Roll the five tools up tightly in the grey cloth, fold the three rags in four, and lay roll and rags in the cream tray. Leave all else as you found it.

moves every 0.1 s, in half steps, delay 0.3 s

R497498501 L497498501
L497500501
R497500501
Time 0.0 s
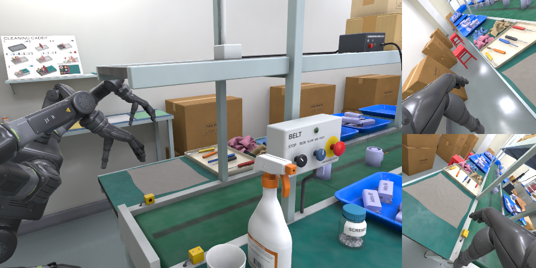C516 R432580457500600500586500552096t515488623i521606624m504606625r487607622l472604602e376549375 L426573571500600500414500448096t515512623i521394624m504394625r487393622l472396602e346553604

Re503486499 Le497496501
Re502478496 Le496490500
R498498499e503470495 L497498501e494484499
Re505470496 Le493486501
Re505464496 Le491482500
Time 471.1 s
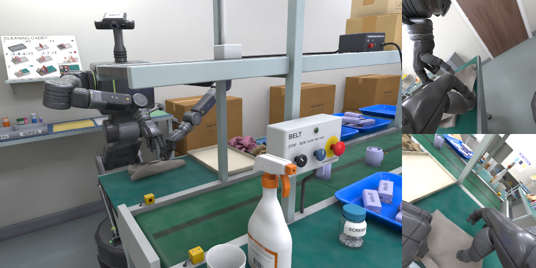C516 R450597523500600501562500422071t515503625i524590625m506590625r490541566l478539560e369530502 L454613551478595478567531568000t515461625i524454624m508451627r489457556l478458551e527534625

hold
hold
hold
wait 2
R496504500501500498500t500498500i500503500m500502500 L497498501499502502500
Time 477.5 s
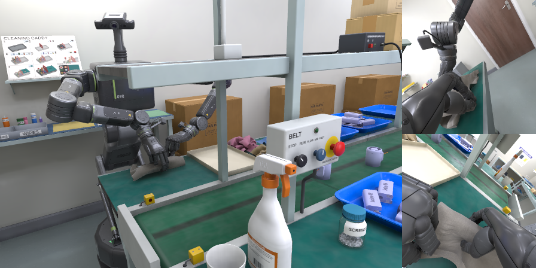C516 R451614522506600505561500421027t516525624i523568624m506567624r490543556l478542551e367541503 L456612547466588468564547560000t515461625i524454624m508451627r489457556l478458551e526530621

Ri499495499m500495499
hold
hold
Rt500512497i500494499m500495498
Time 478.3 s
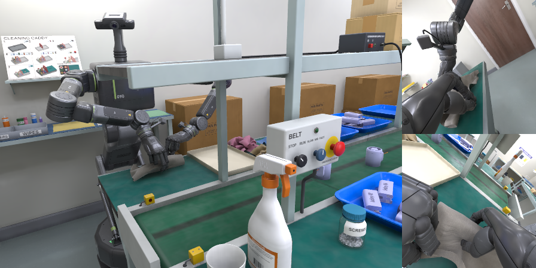C516 R451614522506600504561500421023t516526624i524565625m506565624r490543556l478542551e367541503 L456612547466588468564547560000t515461625i524454624m508451627r489457556l478458551e526530621

Rm500495499
Lt502479492i497507497m497510494
L497496501t501488495i499500499m498503496r500501502l500501501
Rm499495498 L496496503t500501498i501489502m498492498r500502506l501501504
Ri499494499 L498494504t500509499i500486501m499487499r501503507l501502508
L498494504t499512500i501484501m499487500r500501508l501502507
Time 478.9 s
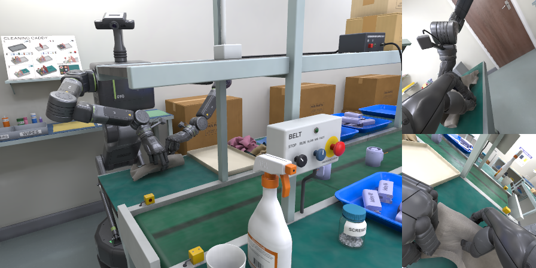C516 R451614522506600504561500421023t516526624i524564625m507564625r490543556l478542551e367541503 L456612547466588468564547560000t515460625i523453624m508450626r490457556l478458551e526530621

Li500493499
Rm500495498 Lt500503500i500494499m500497500r500500502
Rt501514497 Li500497500r500500501
hold
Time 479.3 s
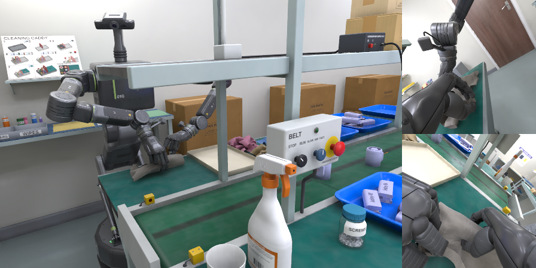C516 R451614522506600504561500421023t516526624i524564625m506564625r490543556l478542551e367541503 L456611548466588468564547560016t515470624i524440625m506437625r490460565l479461559e526530622

Rm500494498
hold
hold
L498494504
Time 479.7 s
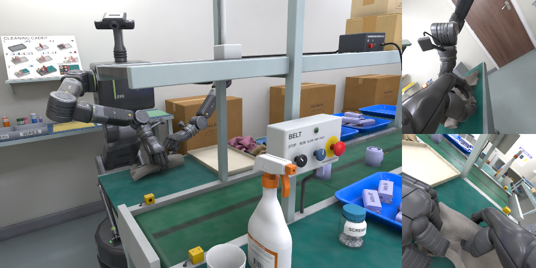C516 R451614522506600504561500421023t516526624i524564625m506564625r490543556l478542551e367541503 L456611548466588468564547560018t515470624i524437625m507436625r490460566l479461559e526530622

L501488507
L504482509
L503476511
L505476512
L512478511e504484522
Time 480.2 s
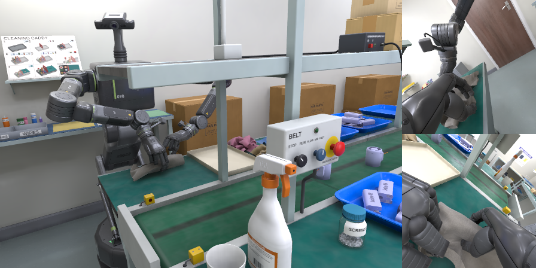C516 R451614522506600505561500421023t516526624i524564625m507564625r490543556l478542551e367541503 L457610549466588468564547560018t515470624i524437625m507436625r490460566l479461559e527528623

L524482510501496498500
L536486509501492498500
L546490508504488497500e504486536
L554492505504488497500e503488538
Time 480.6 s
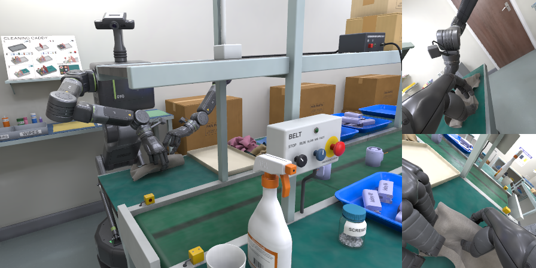C516 R451614522506600504561500421023t516526624i524564625m507564625r490543556l478542551e367541503 L459606551466588468564547561018t515470624i524437625m507436625r490460566l479461559e528525628

L556492504504488497500e503486538
L555492506504488497500e501490534
L553492507504488497500e501490534
L554492505504488497500e500490531
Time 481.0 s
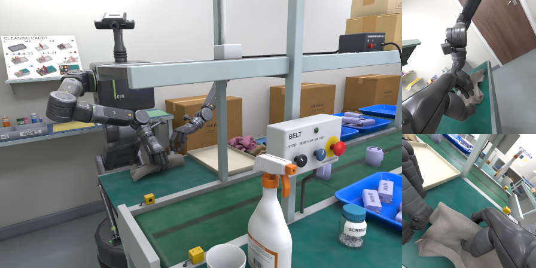C516 R451614522506600504561500421023t516526624i524564625m507564625r490543556l478542551e367541503 L469604552470589467560545566018t515470624i524437625m507436625r490460566l479461559e528522635

L554494505504488497500e500490531
L554494505502488496500e499490529
L554492505502488496500e498494526
L556492504504488497500e498494526
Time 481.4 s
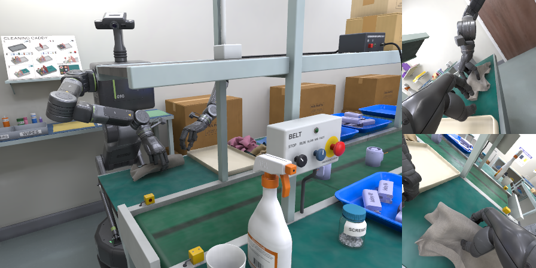C516 R451614522505600504561500421022t516527624i524564625m507564625r490543556l478542551e367541503 L480603553474591467555542572018t515470624i524437625m507436625r490460566l479461559e528520641

L554492505504488497500e498494526
L552492504504488497500e497496523
L543494504504490497500e498498517
L530494502502492496500e498500513
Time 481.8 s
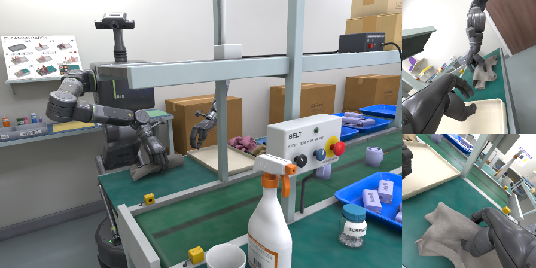C516 R451614522505600504561500421022t516527624i524564625m507564625r490543556l478542551e367541503 L492602554478592466549540577018t515470624i524437625m507436625r490460566l479461559e528519647

L515498501
hold
L499498502
hold
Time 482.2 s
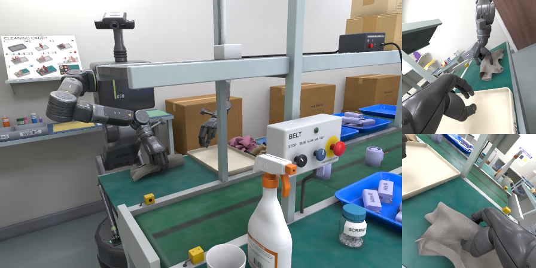C516 R451614522505600504561500421022t516527624i524564625m507564625r490543556l478542551e367541503 L500601555482593467545538581018t515470624i524437625m507436625r490460566l479461559e527519650

L497498501
hold
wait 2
R497498501
R497496501
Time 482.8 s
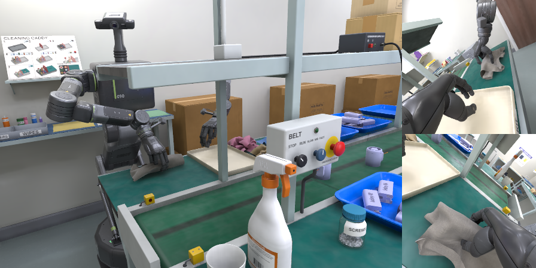C516 R451614522505600504561500421022t516527624i524564625m507564625r490543556l478542551e367541503 L501601555482593467545538581018t515470624i524437625m507436625r490460566l479461559e527519650

R497494501
R497492501
R498490499
R498490499i499493498
R498490499i499494498
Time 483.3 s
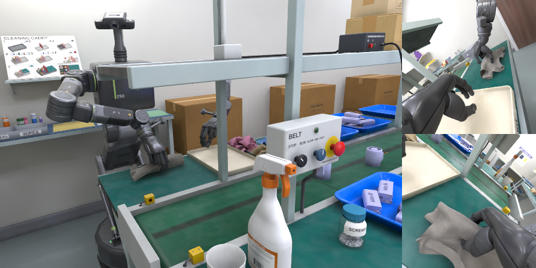C516 R451613523505600505561500421021t516528624i524564625m507564625r490543556l478542551e367541503 L501601555482593467545538581018t515470624i524437625m507436625r490460566l479461559e527519650

R497490501t499505499i499496499m500496499
R500490500
R500490500
R498490499
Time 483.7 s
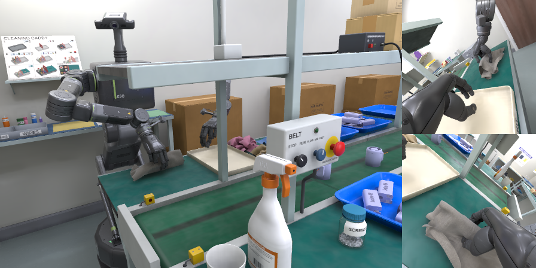C516 R451612522506600505561500421016t516532623i523563625m507563625r490543556l478542551e367540503 L501601555482593467545538581018t515470624i524437625m507436625r490460566l479461559e527519650

R497492501t500502500i500497500m499498499
R497492501r500499501l501499501
Rt500504499m500497499
Rt500507499i500496499m500496499
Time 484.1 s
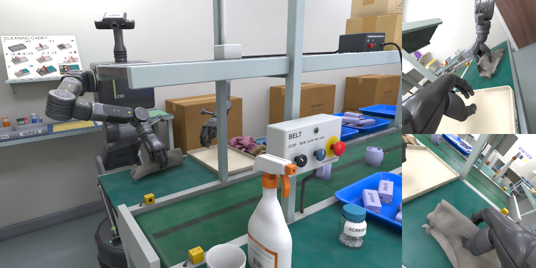C516 R451610522506600504561500420016t516531623i523563625m507563625r490543556l478542551e367539503 L501601555482593467545538581018t515470624i524437625m507436625r490460566l479461559e527519650

Rt500508498i499495498m500495498
Rt500509498i499494498m500494498r500501499l500501499
Rt500511497i499493498
Rt501512497m499493497
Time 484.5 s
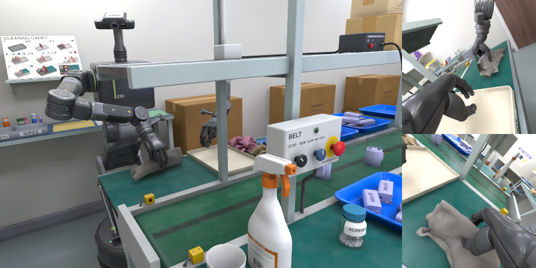C516 R451610522506600504561500421016t516531624i524562625m506562625r490542557l478541552e367539502 L501601555482593467545538581018t515470624i524437625m507436625r490460566l479461559e527519650

hold
hold
hold
hold
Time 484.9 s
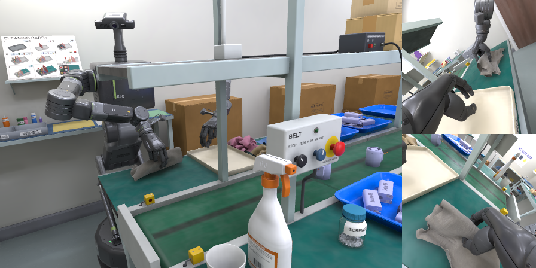C516 R451610522506600504561500421014t516532623i524562625m506562625r490543556l478542551e367539503 L501601555482593467545538581018t515470624i524437625m507436625r490460566l479461559e527519650

hold
R497496501
R497494501
R498490499
R498490499
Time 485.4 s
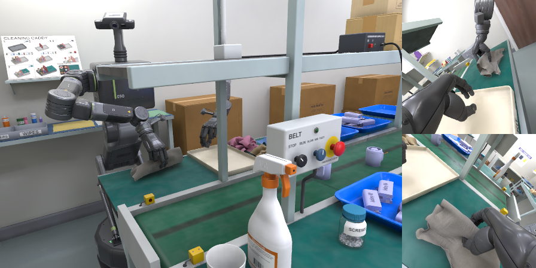C516 R451610522506600504561500421014t516533623i524562625m506562625r490543556l478542551e367539503 L501601555482593467545538581018t515470624i524437625m507436625r490460566l479461559e527519650

R498488499
R497488501
R500488500
R498490499
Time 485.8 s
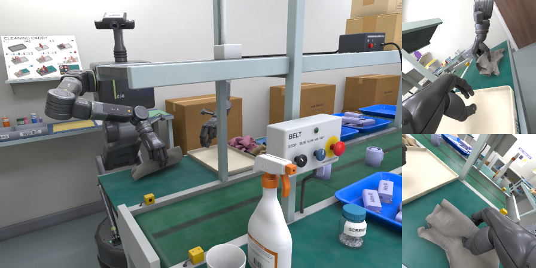C516 R451609522506600505561500420014t516533623i524562625m506562625r490543556l478542551e366539502 L501601555482593467545538581018t515470624i524437625m507436625r490460566l479461559e527519650

R498490499
R498488499
R498488499
R498490499e503488499
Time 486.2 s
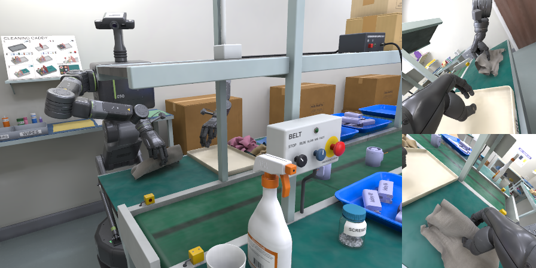C516 R451607522506600504561500421014t516533623i524562625m506562625r490543556l478542551e366538502 L501601555482593467545538581018t515470624i524437625m507436625r490460566l479461559e527519650

R497492501
R499492502
hold
hold
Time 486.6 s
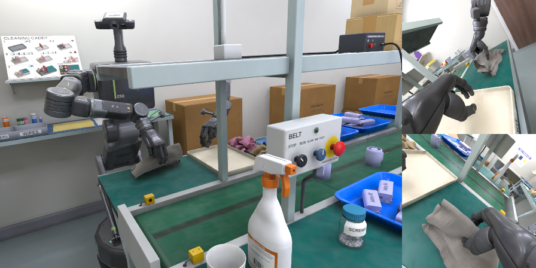C516 R452605522506600504561500420014t516533623i524562625m506562625r490543556l478542551e366536502 L501601555482593467545538581018t515470624i524437625m507436625r490460566l479461559e527519650

hold
hold
hold
hold
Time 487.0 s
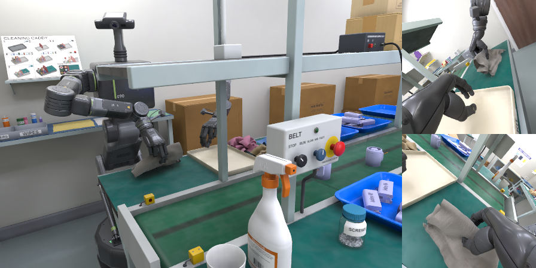C516 R452605522506600505561500421014t516533623i524562625m506562625r490543556l478542551e366536502 L501601555482593467545538581018t515470624i524437625m507436625r490460566l479461559e527519650

hold
hold
hold
hold
